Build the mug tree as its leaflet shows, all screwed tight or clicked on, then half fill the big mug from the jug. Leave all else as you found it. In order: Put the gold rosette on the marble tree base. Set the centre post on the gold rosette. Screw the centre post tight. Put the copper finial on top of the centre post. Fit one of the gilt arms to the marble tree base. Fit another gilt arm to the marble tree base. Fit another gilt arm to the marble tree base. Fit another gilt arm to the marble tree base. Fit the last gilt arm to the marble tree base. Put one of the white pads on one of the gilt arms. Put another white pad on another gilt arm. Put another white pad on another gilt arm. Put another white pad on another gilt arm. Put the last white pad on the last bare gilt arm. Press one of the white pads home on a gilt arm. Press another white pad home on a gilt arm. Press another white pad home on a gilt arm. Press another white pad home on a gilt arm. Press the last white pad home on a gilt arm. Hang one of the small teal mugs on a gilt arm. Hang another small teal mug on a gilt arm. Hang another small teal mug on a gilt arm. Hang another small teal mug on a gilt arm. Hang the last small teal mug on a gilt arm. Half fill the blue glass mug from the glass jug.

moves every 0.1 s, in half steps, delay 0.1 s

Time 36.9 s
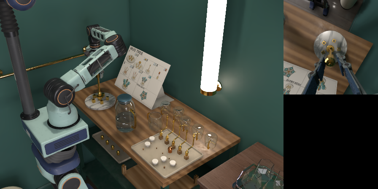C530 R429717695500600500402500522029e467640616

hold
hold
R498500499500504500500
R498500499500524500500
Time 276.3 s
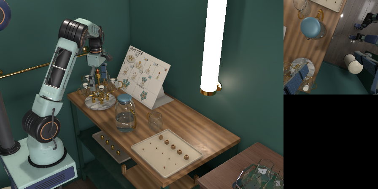C530 R442693619500600500473500404136e437595536

hold
R501498498502490497500
R502498497505476494500
R504506495507456488500
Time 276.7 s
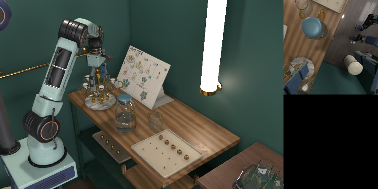C530 R443693619501600501478501402136e437595535

R503516492508438483500
R504524491507430480500
R507526490505428476500
R507528490502428474500
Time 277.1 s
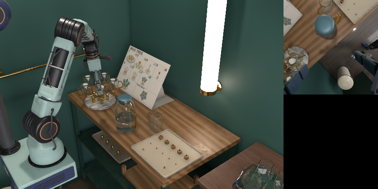C530 R444697617512599509524506403136e435592531

R506528492500428473500e494490485
R506528492499430472500e494492488
R507528490495432469500e489494492
R504530491494432468500e486496499
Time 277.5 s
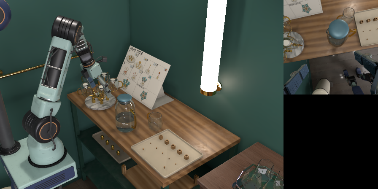C530 R445704615527594520575492435136e432589527

R506530492491434466500e485496504
R507530490490436463500e486498509
R506530492489436462500
R507530490484438461500
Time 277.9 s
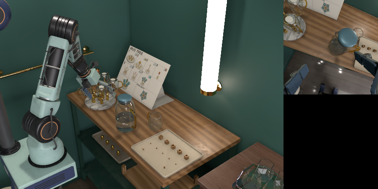C530 R446710613538588529591469474136e430589528

R507532490481438458500
R506530492479440457500
R506530492478442456500
R508530493477444453500
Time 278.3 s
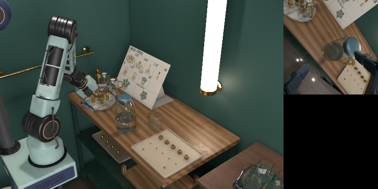C530 R448717611551577538574438527136e428592535

R508530493476448452500
R506530492471448451500
R506530492470450450500
R509530492471454449500
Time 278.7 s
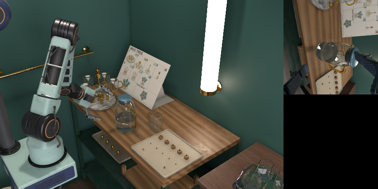C530 R449723609559567545537428559136e427596543

R509532494469456447500
R509532494465458447500
R511532496463462445500
R514532495463464445500
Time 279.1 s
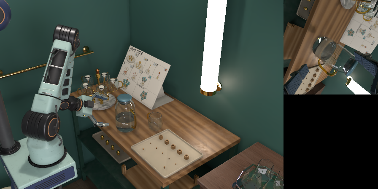C530 R452731608569551552480445581136e422610560

R514534498462466444500
R517534500462470444500
R522534504465474447500
R524530508474482458500
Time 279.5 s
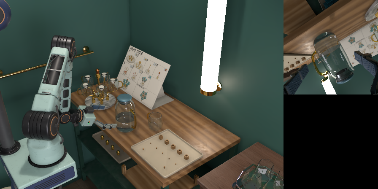C530 R455739608574536557445485582136e414626572

R524522511481490471500
R518514509491496486500
R512508507496498495500
R506502505
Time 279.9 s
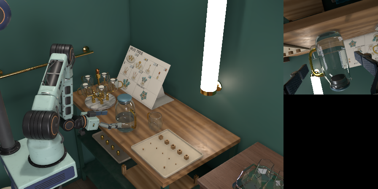C530 R459742610576530558439500580136e412633576

hold
R500500500
hold
R502500501
R508504509
R517506518
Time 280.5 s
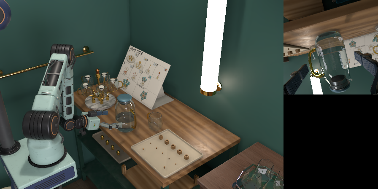C530 R460742611576530558439500580136e412634576

R528510526
R538514533
R539516534
R539516531
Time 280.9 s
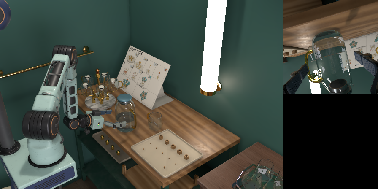C530 R467745617576530557440500580136e416636577

R535514526
R531514523
R521508518
R514504511
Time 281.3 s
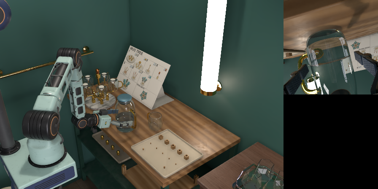C530 R473747622576530557440500580136e419639577

hold
hold
R500500500502500501464
hold
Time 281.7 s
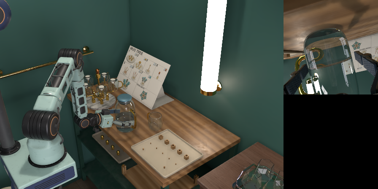C530 R475748624576530558439500580136e420639577

hold
hold
hold
hold
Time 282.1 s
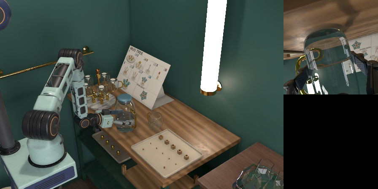C530 R475748624576530558440500580114e420639577

hold
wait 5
R498502503
hold
hold
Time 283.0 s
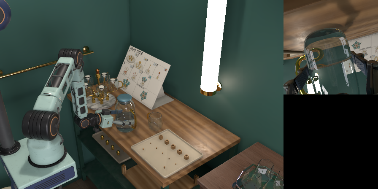C530 R475748624576530558440500580114e420639577

R498490503
R499474502
R504446498500502500500
R517418488501510498500
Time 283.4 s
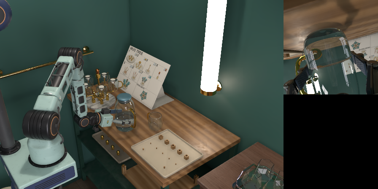C530 R475746624575531558439500579114e420637577

R534406471501524498500
R551412455501540498500e506434462
R570428440502554497500
R584446428500564497500
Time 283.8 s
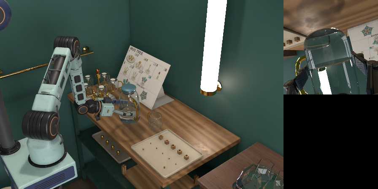C530 R483728617587531539459500591114e420622569

R591462421497568498500
R584478423492566497500
R571496431484556498500
R555510443476544502500
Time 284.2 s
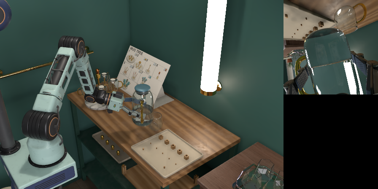C530 R502722600595531490509506599114e425621568

R534522461471528506500
R516526475468514506500
R504522488468504506500
R499514492467500508500
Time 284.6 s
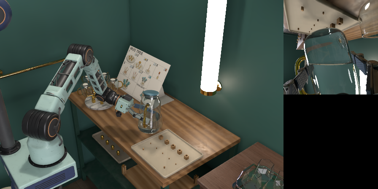C530 R509729592589529464527532591114e433634572

R498506493471500509500
R498500496475498507500
R498496496481498506500
R497494498488500503500
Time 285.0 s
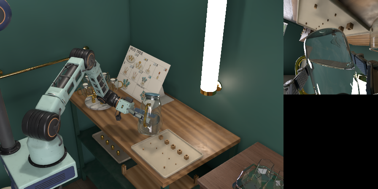C530 R509730591587526459524551583114e434638574

R498494499494500501500
hold
hold
hold
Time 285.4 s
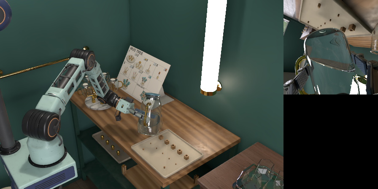C530 R509730591587526458523553582114e434639574

hold
hold
R498492499
hold
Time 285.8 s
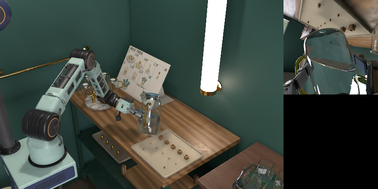C530 R509730591587526458523553582114e434639574

hold
R498494499
hold
R498496499497500500500
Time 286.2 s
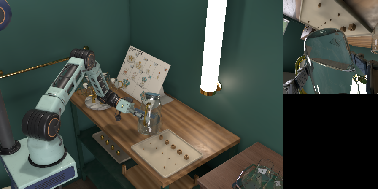C530 R509730591587526458523553582114e434638574

R498498499494500501500
R497502498490500503500
R496506495482500504500
R496512495472500507500
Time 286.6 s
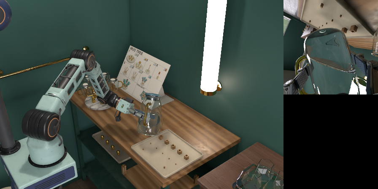C530 R509731591587525457523558578114e434640574

R498516496467500508500e511542508
R496520495464500511500e511544508
R498522493462500511500
R499518494462498511500
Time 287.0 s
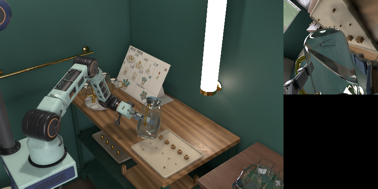C530 R509736589585519450518578560114e435649576

R498512496464498511500
R498504496468498509500
R498498499475500507500
R500494500481500506500
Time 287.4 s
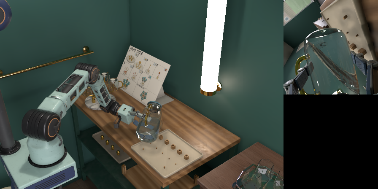C530 R508739589584511447511593536114e435659578

R499486502484500505500
R500482500483500502500
R500480503486500502500
R500482503488500503500
